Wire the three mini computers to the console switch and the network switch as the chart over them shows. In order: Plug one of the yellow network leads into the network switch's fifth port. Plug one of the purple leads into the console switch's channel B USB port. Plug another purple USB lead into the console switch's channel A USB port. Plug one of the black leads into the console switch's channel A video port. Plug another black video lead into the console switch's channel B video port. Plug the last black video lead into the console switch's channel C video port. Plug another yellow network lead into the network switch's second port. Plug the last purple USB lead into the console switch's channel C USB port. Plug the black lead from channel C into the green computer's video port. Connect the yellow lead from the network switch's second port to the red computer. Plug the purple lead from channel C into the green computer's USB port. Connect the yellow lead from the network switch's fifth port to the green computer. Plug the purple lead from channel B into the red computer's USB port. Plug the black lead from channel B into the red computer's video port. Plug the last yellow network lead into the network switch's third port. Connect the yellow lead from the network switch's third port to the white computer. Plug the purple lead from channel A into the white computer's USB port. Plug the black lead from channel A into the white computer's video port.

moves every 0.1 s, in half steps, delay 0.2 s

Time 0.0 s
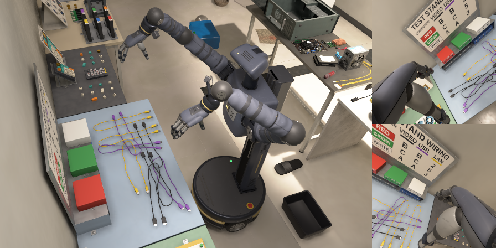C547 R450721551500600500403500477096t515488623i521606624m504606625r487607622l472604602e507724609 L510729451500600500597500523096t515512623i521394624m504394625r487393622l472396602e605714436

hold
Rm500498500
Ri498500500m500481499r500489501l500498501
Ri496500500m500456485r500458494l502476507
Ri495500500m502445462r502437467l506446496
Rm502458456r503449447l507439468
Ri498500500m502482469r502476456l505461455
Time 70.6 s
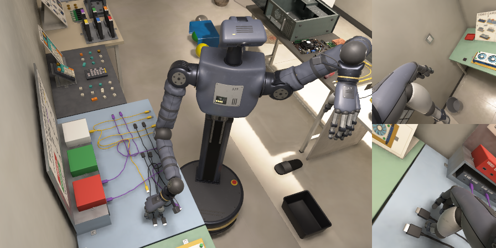C547 R476849418502600494402500478018t515524624i515571625m506543574r490540566l479539559e483802506 L621680419500600500513500599096t515512623i521394624m504394625r487393622l472396602e668665502

R500514500
R500512500
R500508500
Rt500503500i500498500
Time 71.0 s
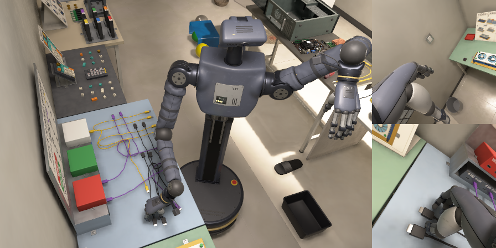C547 R477852417501600493402500478018t515524624i515571625m506543574r490540566l479539559e484802506 L621680419500600500513500599096t515512623i521394624m504394625r487393622l472396602e668665502

Rt501507499i501494499m500500498r500500498l500501498
Rt501509499i501492499m500500497r500500497l501500497
Rt501511498i501490498m500500497l501500497
Rt502520494i502482495m500500497r500500497l501500498
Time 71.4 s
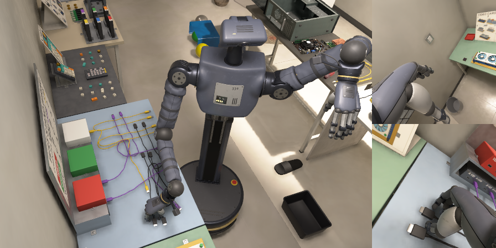C547 R477852417502600492402500478017t514525624i515569625m506543574r490540565l479539559e484802506 L621680419500600500513500599096t515512623i521394624m504394625r487393622l472396602e668665502

Rt503529488i504474489m500500497r500500497l500500498
Ri504475489m500500497l500500498
Rt503528489i504474489m500500497r500500497l500501498
R500498500m500500497l501501498
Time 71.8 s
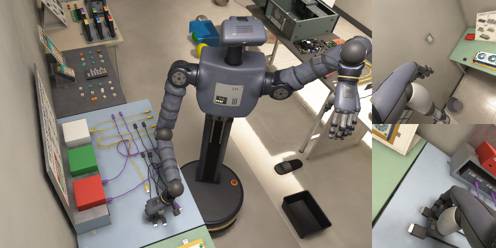C547 R477853417502600492402500478005t515532623i516562624m506543570r490540561l479539556e484802506 L621680419500600500513500599096t515512623i521394624m504394625r487393622l472396602e668665502

R500490500500500500500i503474488m500500497r500501497l500501498
R500482500m500500497l500501498
R500478500
R500472500t506527488m500501498r499501499l500501499
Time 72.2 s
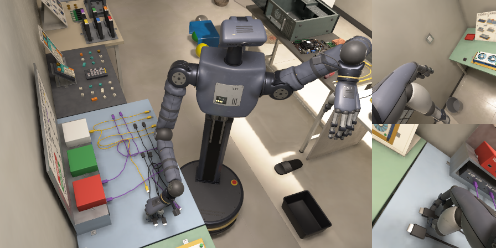C547 R477852417502600492402500478004t514534623i518562624m506543566r490540559l479540553e484802506 L621680419500600500513500599096t515512623i521394624m504394625r487393622l472396602e668665502

R500468500
R500480500
R500494500m500501500r500501499
hold
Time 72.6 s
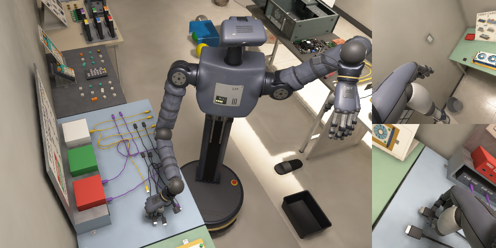C547 R477846417502600492402500478005t515533623i515562624m506544563r490542557l478541552e483802506 L621680419500600500513500599096t515512623i521394624m504394625r487393622l472396602e668665502

hold
R498484502498502500500t503525489i505476489r500501499
R494468506498506500500t502524490i504477490
R485468515496518498500t502523491i504478491
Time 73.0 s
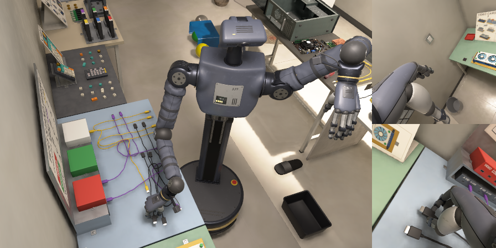C547 R477845417502600492402500478005t516533623i515562624m506545563r490542556l478542551e483802506 L621680419500600500513500599096t515512623i521394624m504394625r487393622l472396602e668665502

R477478523492532498500t502522491
R469488531490542500500t503521492e506504510
R465492535490548500500i504479491e508504510
R462494538488554501500e512506509
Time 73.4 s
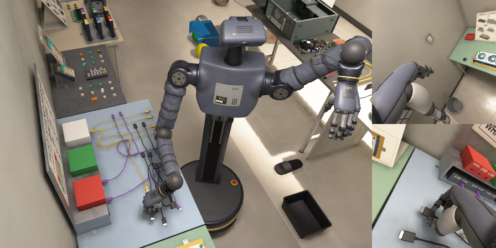C547 R474839420501599488400500492005t515533623i515562624m507545563r490543556l478542551e484802507 L621680419500600500513500599096t515512623i521394624m504394625r487393622l472396602e668665502

R462496540488556503500
R462500540488554505500t502521492i503480492
R462502540488554507500
R462506540490556506500
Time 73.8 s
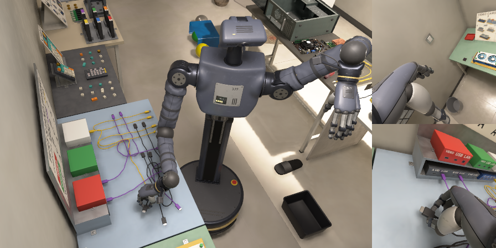C547 R464838429493598479406501535005t515533623i516562624m506545563r490543556l478542551e487804510 L621680419500600500513500599096t515512623i521394624m504394625r487393622l472396602e668665502

R461508536490554508500
R463508528492552508500
R465510518494548506500
R466510507498540504500
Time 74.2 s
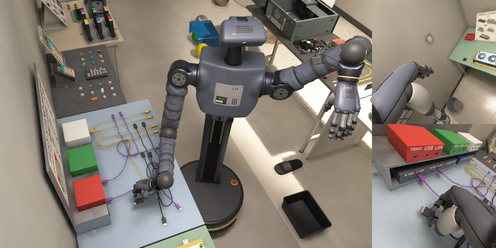C547 R456839437479595477428500569005t515533623i516562624m506545563r490543556l478542551e492804508 L621680419500600500513500599096t515512623i521394624m504394625r487393622l472396602e668665502

R472510497500532502500e494486462
R478508493500524500500
R484506495500516500500
R492504496500508500500
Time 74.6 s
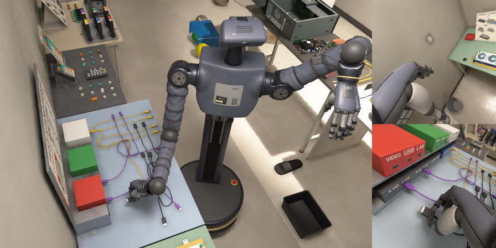C547 R449841438471594483450500587005t515533623i516562624m506545563r490543556l478542551e491802501 L621680419500600500513500599096t515512623i521394624m504394625r487393622l472396602e668665502

R498500498
hold
hold
R482504493500504502500
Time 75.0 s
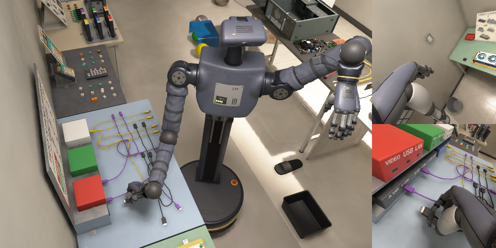C547 R447842437470594485455500589005t515533623i516562624m506545563r490543556l478542551e491801499 L621680419500600500513500599096t515512623i521394624m504394625r487393622l472396602e668665502

R463508484502508502500
R451510476504512502500
R449510474504512502500
R453508478502508500500
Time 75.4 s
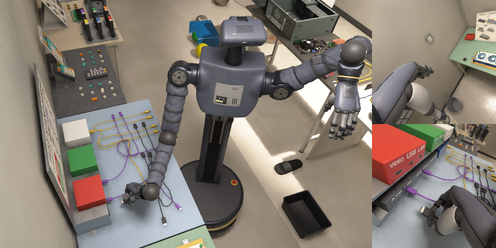C547 R443843436468594486458499591005t515533623i516562624m506545563r490543556l478542551e489799496 L621680419500600500513500599096t515512623i521394624m504394625r487393622l472396602e668665502

R463504484500504500500
R474502489500502500500
R482500493
hold
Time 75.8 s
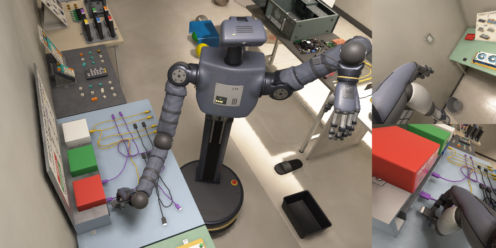C547 R433845431467594490464497593005t515533623i516562624m506545563r490543556l478542551e484792486 L621680419500600500513500599096t515512623i521394624m504394625r487393622l472396602e668665502

R498500498
hold
hold
hold
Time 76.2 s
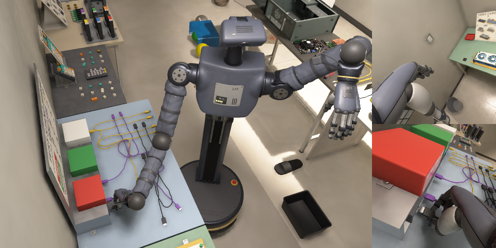C547 R431845430467594490464497593005t515533623i516562624m506545563r490543556l478542551e483792485 L621680419500600500513500599096t515512623i521394624m504394625r487393622l472396602e668665502

hold
hold
hold
R498500500
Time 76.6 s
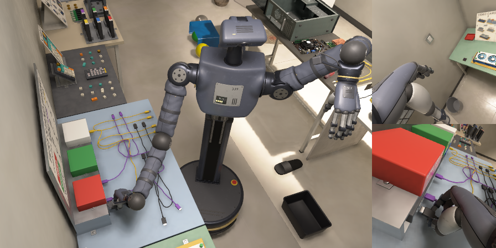C547 R431845430467594490464497593005t515533623i516562624m506545563r490543556l478542551e483792485 L621680419500600500513500599096t515512623i521394624m504394625r487393622l472396602e668665502

R496500500
R494498498
R494498498
R494500498
R494500496
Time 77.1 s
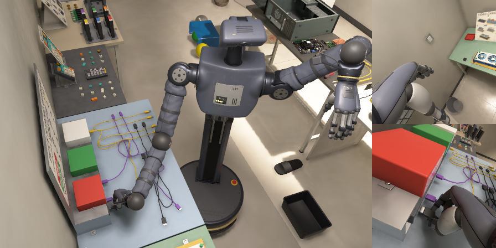C547 R430845430467594490464497593005t514533623i516562624m506545563r490543556l478542551e483791485 L621680419500600500513500599096t515512623i521394624m504394625r487393622l472396602e668665502

R492498496
hold
R494500496
R494500496
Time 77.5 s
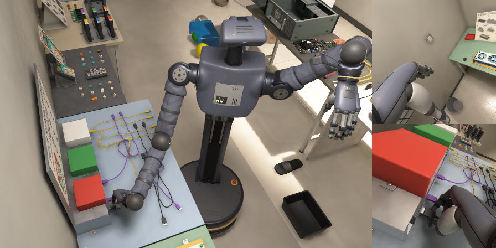C547 R429845430467594491464497593005t513533623i515562624m506545563r490543556l478542551e482790484 L621680419500600500513500599096t515512623i521394624m504394625r487393622l472396602e668665502

hold
hold
R494496496502502496500t506525490i505474488
R494494494506504490500t506526489i505473488
